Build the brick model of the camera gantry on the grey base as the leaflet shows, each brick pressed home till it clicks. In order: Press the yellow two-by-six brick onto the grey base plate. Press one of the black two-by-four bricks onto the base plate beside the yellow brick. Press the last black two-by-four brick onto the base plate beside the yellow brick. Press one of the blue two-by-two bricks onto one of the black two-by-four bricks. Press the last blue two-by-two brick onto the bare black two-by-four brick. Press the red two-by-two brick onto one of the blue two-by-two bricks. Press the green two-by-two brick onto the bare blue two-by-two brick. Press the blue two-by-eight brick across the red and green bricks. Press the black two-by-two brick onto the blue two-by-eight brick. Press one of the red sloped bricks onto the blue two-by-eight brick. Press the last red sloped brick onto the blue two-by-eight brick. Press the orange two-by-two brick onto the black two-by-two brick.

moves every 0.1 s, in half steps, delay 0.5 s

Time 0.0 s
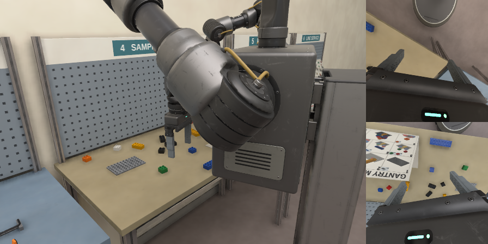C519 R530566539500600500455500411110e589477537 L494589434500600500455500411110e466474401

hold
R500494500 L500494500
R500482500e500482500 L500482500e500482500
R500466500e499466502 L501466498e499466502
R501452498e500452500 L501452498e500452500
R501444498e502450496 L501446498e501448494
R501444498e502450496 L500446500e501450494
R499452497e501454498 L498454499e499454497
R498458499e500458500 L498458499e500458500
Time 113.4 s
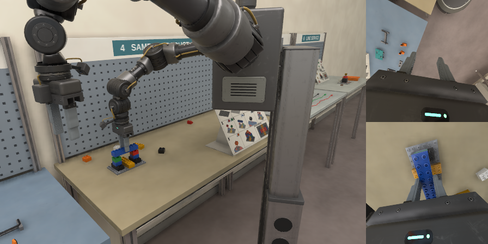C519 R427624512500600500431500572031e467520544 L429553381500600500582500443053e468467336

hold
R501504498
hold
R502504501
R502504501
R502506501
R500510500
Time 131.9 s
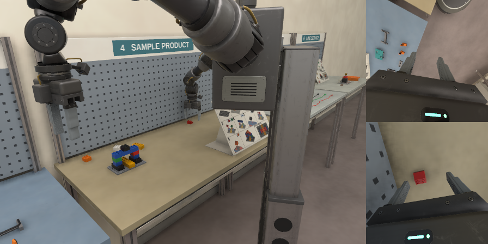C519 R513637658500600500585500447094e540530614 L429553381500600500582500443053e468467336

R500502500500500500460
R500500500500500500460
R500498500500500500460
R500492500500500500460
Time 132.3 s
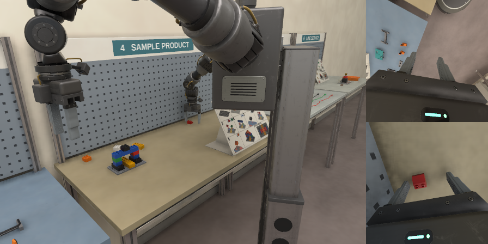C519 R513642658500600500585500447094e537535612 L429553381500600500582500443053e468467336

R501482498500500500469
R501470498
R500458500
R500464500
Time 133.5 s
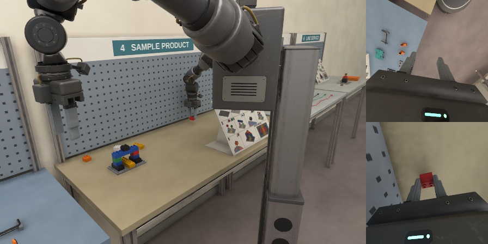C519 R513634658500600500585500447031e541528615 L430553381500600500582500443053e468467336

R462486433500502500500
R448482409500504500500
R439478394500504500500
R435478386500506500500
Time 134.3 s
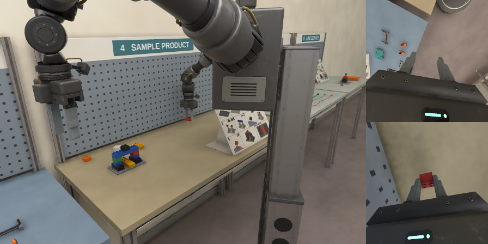C519 R506632645500600500584500446031e545522617 L429553381500600500582500443053e468467336

R435478386500506500500e434500483
R437478387500506500500e428502478
R434478385498506499500e423508471
R434478387498506499500e414506464
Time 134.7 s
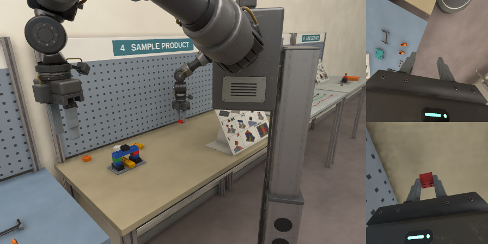C519 R492627621500600500582501442031e541521616 L430553381500600500582500443053e468467336

R434480385500506500500
R435480386500506500500
R435478386500506500500
R434478385500506500500e405494433
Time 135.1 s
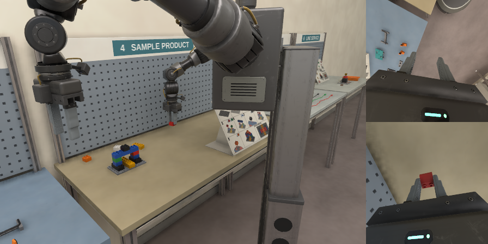C519 R479623598499600500579501439031e529521613 L429553381500600500582500443053e468467336

R435478386500506500500e404484425
R435478386500506500500e406482416
R434478385500506500500e409476409
R437480387500506500500e417474405
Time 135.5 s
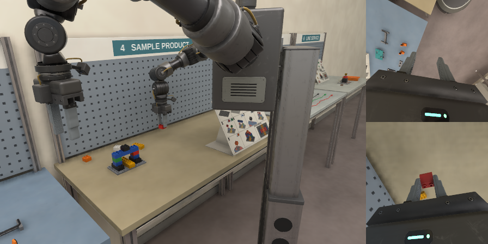C519 R466618574500600500576500435031e511523604 L429553381500600500582500443053e468467336

R437480390499506502500
R444486401
R453494415500502500500
R465508441500502500500
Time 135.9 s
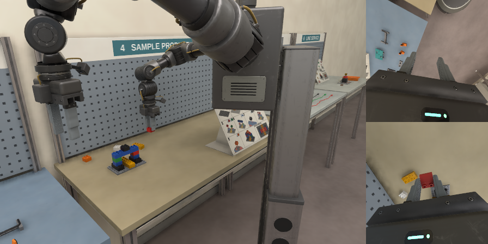C519 R452614551500600500573500432031e492521589 L429553381500600500582500443053e468467336

R479522462
R491532482
R498534496
R499528502
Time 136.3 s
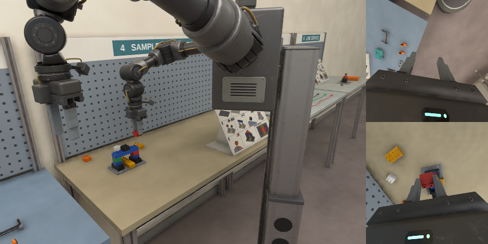C519 R439610528500600500570500429031e477518570 L429553381500600500582500443053e468467336

R500522500
R500514500
R500510500
hold
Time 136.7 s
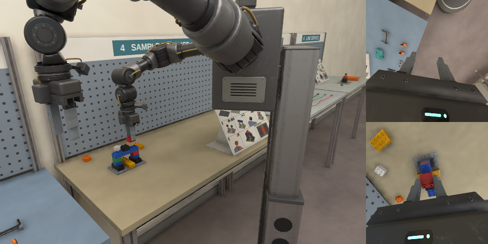C519 R434614519500600500570500428031e472521559 L429553381500600500582500443053e468467336

hold
hold
hold
hold
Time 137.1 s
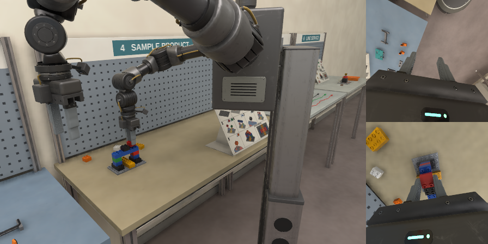C519 R434619519500600500570500428031e472524558 L429553381500600500582500443053e468467336

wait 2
R498500499
R497500497
R498502496
R498504496
R498504499
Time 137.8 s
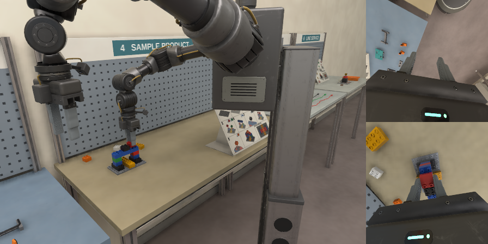C519 R434619519500600500570500428031e472525558 L429553381500600500582500443053e468467336

R500504500
R500504500
R500504500
R500506500
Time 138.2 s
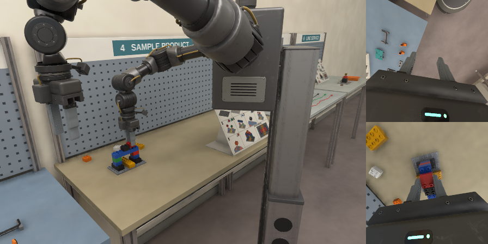C519 R433620518500600500570500428031e472525557 L429553381500600500582500443053e468467336

R502508501
R502518501
R502526501
R502526501
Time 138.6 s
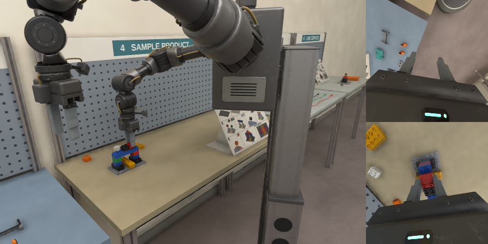C519 R433620518500600500570500428031e472525557 L429553381500600500582500443053e468467336

hold
R502516501
R502506501
R502500501e497492500
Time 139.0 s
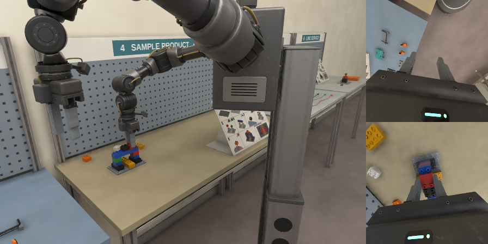C519 R433621518500600500570500428031e472526556 L430553381499600500582501443053e468467336

R502496501
hold
R501496498
hold
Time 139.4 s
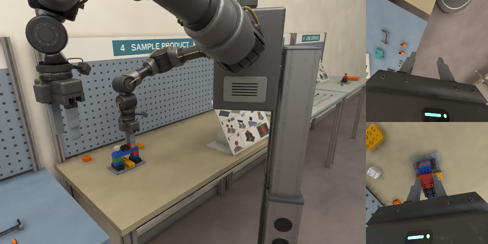C519 R433621518499600500570500428031e472526556 L430553381499600500582501443053e468467336

hold
hold
R500502500
R500506500500500500523
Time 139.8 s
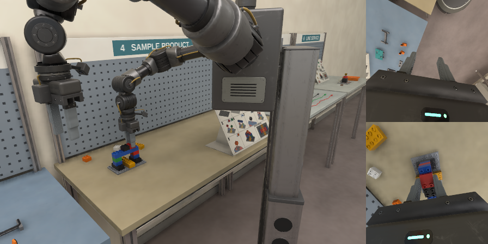C519 R433621518500600500570500428031e472525557 L429553381500600500582500443053e468467336

hold
R502502501
R500500500
hold
hold
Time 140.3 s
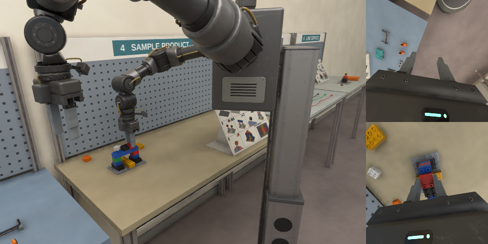C519 R433621518500600500570500428031e472525556 L429553381500600500582500443053e468467336

hold
hold
hold
hold
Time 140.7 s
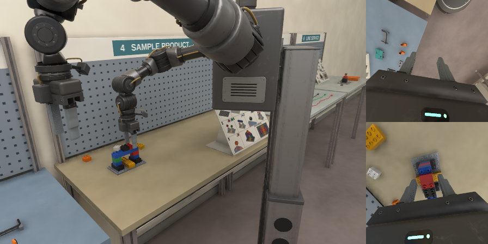C519 R433622518500600500570500428054e472525556 L429553381500600500582500443053e468467336

R500488500
R502474501
R506460505
R516460513500498500500
R538470533500494500500
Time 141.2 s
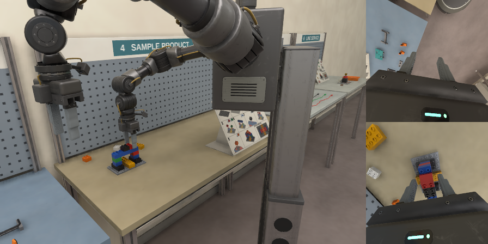C519 R433622518500600500570500428054e472525556 L429553381500600500582500443053e468467336

R560486553500488500500
R580498573500476500500
R593506583498464499500e560492600
R599512585498458499500e569492599
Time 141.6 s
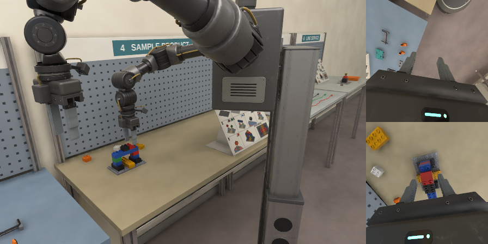C519 R434616518500600500570500428054e472523558 L429553381500600500582500443053e468467336

R600512586500456500500e574490593
R601512585501456498500e582498590
R600510583501456498500e587496583
R600512586500456497500e595496580
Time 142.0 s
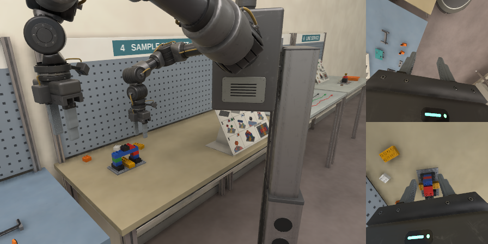C519 R447613530500600500579501438054e478520572 L429553381500600500582500443053e468467336

R597510586498456499500e605496574
R598512585500456500500e610494568
R601512585500456500500
R600510586500454500500
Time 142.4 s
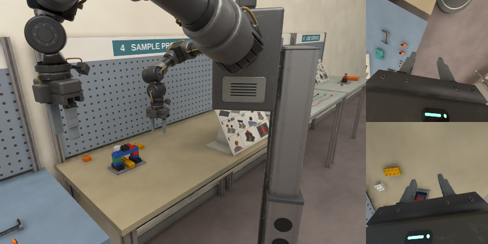C519 R468616548500600500594501465054e493518592 L429553381500600500582500443053e468467336

R599510585500454500500
R599510585500456500500
R601512585501456498500
R600512586500454500500
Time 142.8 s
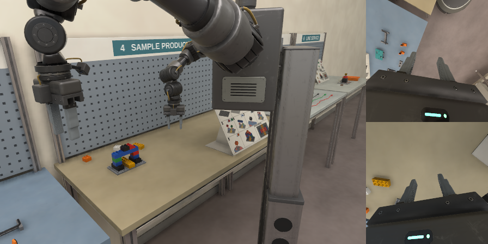C519 R488618566500600500600500497054e515518607 L429553381500600500582500443053e468467336

R597510584500454500500
R599510585500456500500
R599510585500456500500
R599510585500454500500
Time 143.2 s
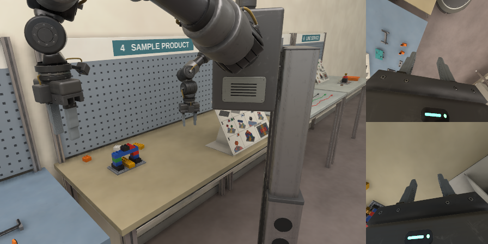C519 R508620584500600500596500528054e542516617 L429553381500600500582500443053e468467336

R599510585500454500500
R600512586500454500500e577484478
R599512585502456501500e566488476
R599510585502456501500e549490483
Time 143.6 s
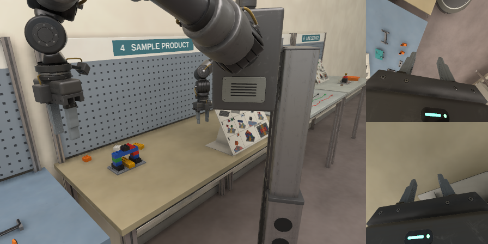C519 R529623601500600500582500557054e569512619 L430553381500600500582500443053e468467336

R597510584500458500500e530488488
R588518576500468500500e508492496
R571522565502480501500e488492506
R546524542503490500500e476498511
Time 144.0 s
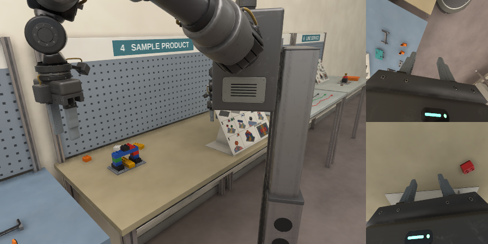C519 R549625619500600499560501580054e587508615 L430553381500600500582500443053e468467336

R522522520501496498500e474506510
R508514506e484506507
R502506501e490502502
R503502500
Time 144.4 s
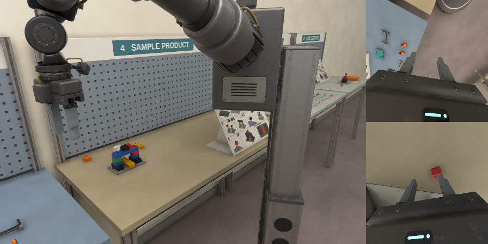C519 R568628635500600499537501593054e594506613 L430553381500600500582500443053e468467336

hold
hold
hold
hold
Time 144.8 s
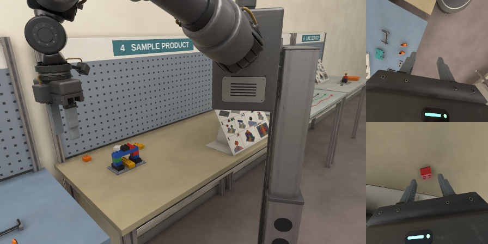C519 R573632640500600500534500594054e589507614 L429553381500600500582500443053e468467336

R496514499500496500500
R494530498500494500500
R494540498
R498538499500498500500
R498530499
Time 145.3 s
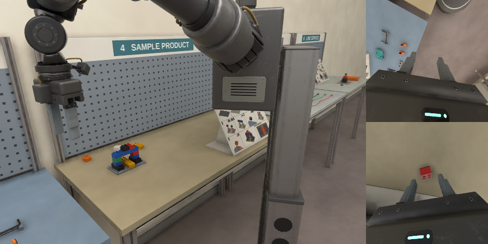C519 R573632640500600500535500594054e589507615 L429553381500600500582500443053e468467336

R503518500500500500460
R501510498500500500460
R500504500502500501460
R500502500502500501462
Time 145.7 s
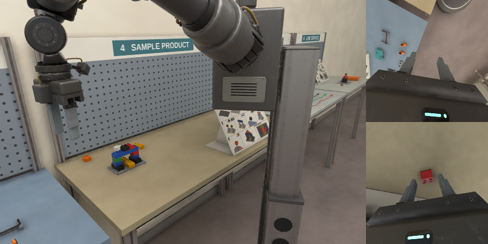C519 R572638639500600500532500595054e584510616 L430553381500600500582500443053e468467336

hold
hold
R500500500
R500490500
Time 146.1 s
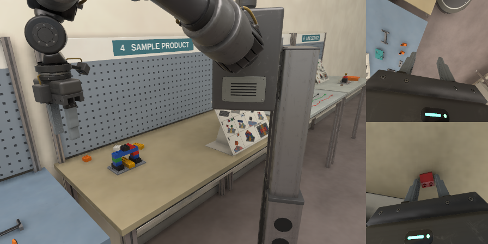C519 R572642639500600499532500595032e579513617 L430553381500600500582500443053e468467336

R500476500
R500462500e527472496 Le500502500
R501458498
R503470500
R497488500500500500500
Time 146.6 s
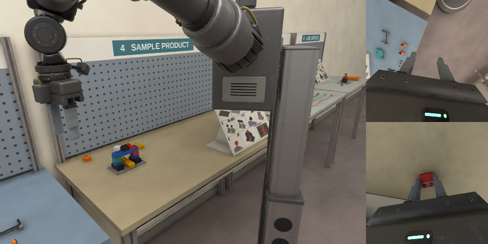C519 R572642639500600500532500595031e579513617 L429553381500600500582500443053e468467336

hold
hold
hold
hold
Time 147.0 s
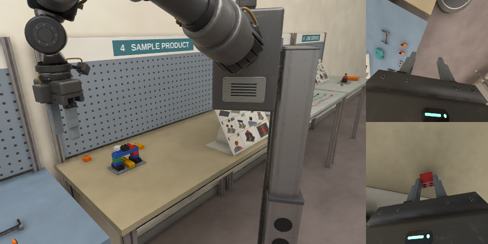C519 R572635639500600500532500595031e584508616 L430553381500600500582500443053e468467336

R493496492
R483494483
R462492467500498500500
R442490451500494500500
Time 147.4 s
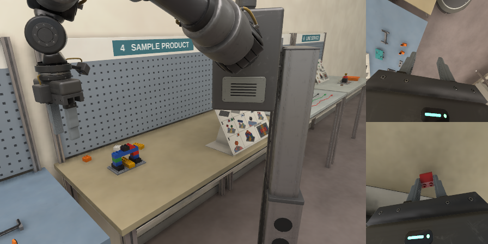C519 R572634639500600500532500595031e585507616 L429553381500600500582500443053e468467336

R422486431498488499500
R408484420498484499500
R401484415500480500500
R401484412500478500500
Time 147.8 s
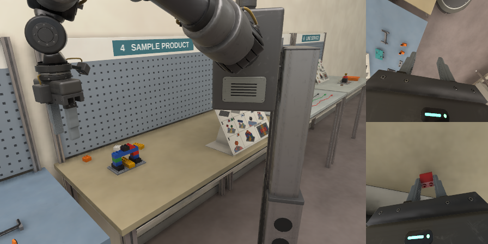C519 R570634637500600500532500595031e586507616 L430553381500600500582500443053e468467336

R401484412498478499500
R401484412498478499500
R402484415500478500500
R400484414500476500500
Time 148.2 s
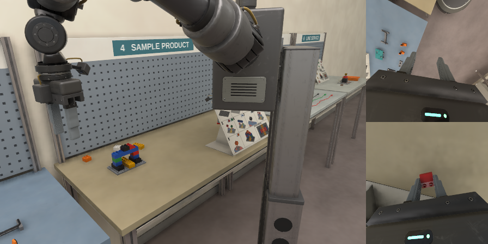C519 R553631623500600500523500597031e584507616 L430553381500600500582500443053e468467336

R401484412500476500500e402538503
R403484414498478499500e390532499
R400482414500478500500e379530490
R401484412500478500500
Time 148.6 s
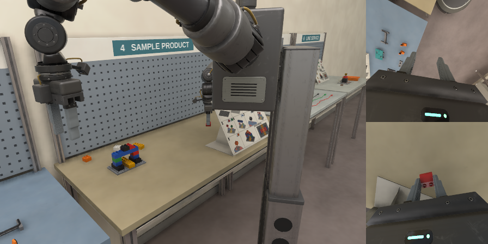C519 R533627605500600500507500600031e576512618 L430553381500600500582500443053e468467336

R401484412500478500500
R401482412498478499500
R403482414500476500500
R401482412500476500500e369496446
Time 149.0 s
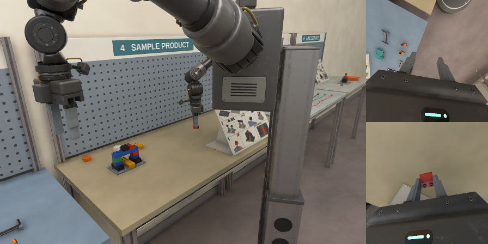C519 R512624587500600500491500600031e556520618 L430553381500600500582500443053e468467336

R401484412500478500500e368484434
R400482414500478500500e371470424
R401482412500478500500e383472418
R401482415500478500500e399480415
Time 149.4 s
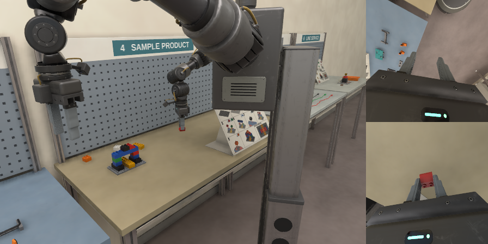C519 R492620569500600500475500597031e530526613 L429553381500600500582500443053e468467336

R403482414500476500500e411486413
R403482414499476502500
R403482414499478502500
R401482412500478503500
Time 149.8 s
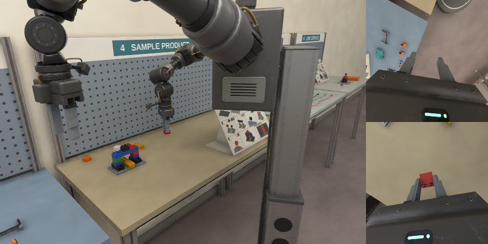C519 R472617551500600500459500591031e504523599 L429553381500600500582500443053e468467336

R400482414502478501500
R406484416500480500500
R414490422499484502500e454476385
R428498436500490503500e466480395
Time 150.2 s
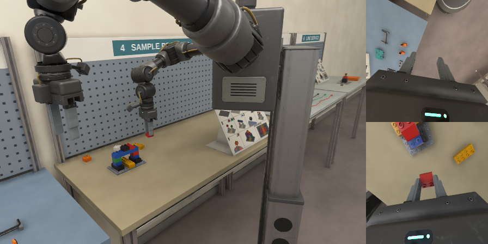C519 R451613533501600500445501583031e484520581 L429553381500600500582500443053e468467336

R446510456500494503500
R466522472
R484532487
R497534497
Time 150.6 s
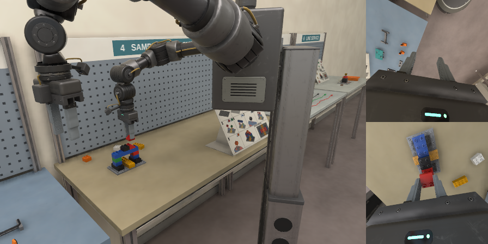C519 R431610515501600500433501574031e471518558 L429553381500600500582500443053e468467336

R500530503
R500522503
R500516500
R501510498
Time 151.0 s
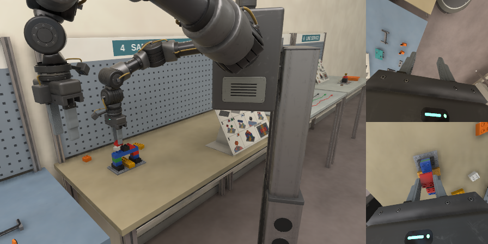C519 R421612506500600500430500571031e466517540 L429553380500600500582500443053e468467336

R501504498
hold
hold
hold
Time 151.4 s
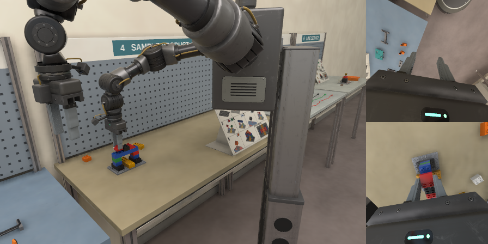C519 R421618506500600500430500571031e466521537 L429553381500600500582500443053e468467336

hold
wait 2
R502502504
R503504505
R505506504
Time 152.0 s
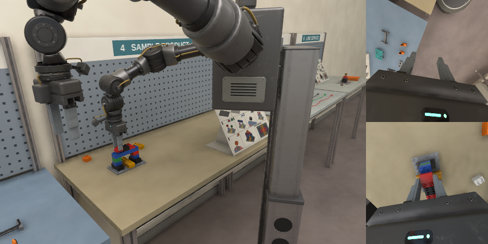C519 R421619506500600500430500572031e466522536 L429553381500600500582500443053e468467336

R502504501
R502504501
R500504500
R500506500
R502510501
R502520501500498500500
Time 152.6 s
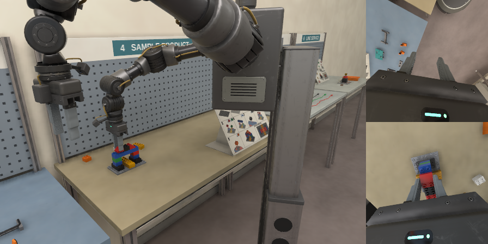C519 R422620507500600500430500571031e467522537 L429553381500600500582500443053e468467336

R502528501
R502526501
R502526501
R502518501
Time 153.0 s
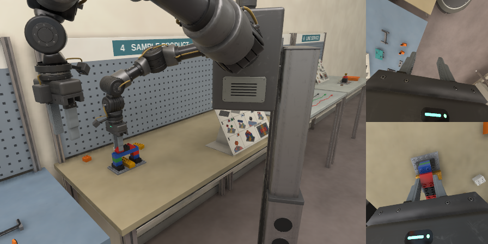C519 R422620507500600500430500572031e467523537 L430553381500600500582500443053e468467336

R502508501
R502502501
R502498501
hold
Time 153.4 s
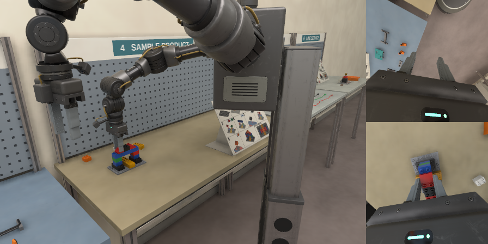C519 R422621507499600500430500571031e467523536 L430552380499600500582501443053e468467336

hold
hold
hold
hold
